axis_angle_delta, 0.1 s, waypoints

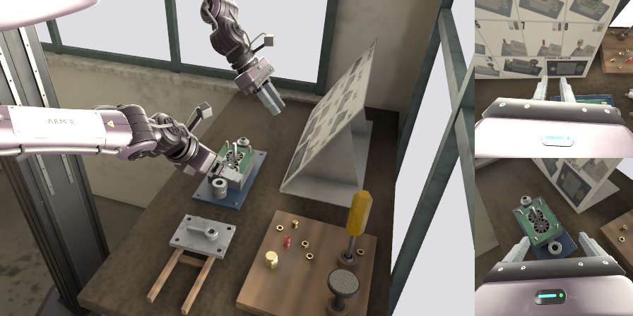R 348 175 916, 15 69 -71, 98 -21 0, 102. L 369 390 976, 65 11 -75, 17 -99 0, 24. Base. Camera 788 -380 1463, -46 66 -60, 82 58 0

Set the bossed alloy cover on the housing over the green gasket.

right position: 1.5 -5.3 -0.9; rotation: 0.00 0.00 -1.00 23.3
left position: 0.0 0.1 -0.1
